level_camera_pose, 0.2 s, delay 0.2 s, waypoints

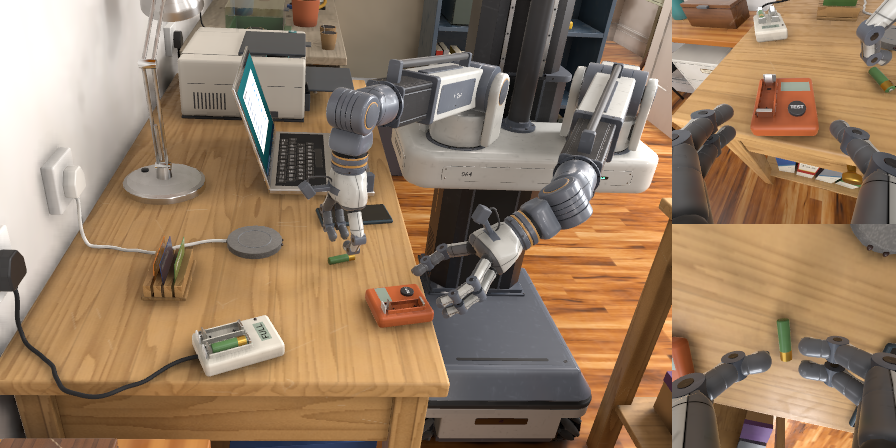R 42 567 914, -1 100 -1, -39 0 92, 22, tips 0 -19 128, 12 20 130, -12 20 130. L 185 562 796, -82 51 -26, -25 8 97, 93, tips 0 54 146, 12 -56 147, -12 -56 147. Camera 1343, 3 50 87, 100 -5 0
R510642478499600499461500592022t500500500i500500500m500500500 L546640449418551474475508597093t500500500i500500500m500500500

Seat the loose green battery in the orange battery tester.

R511650479499600499458500591024t500498501i500501500m500501500 L542646448418552475475508597085t500501499i500503500m500503500
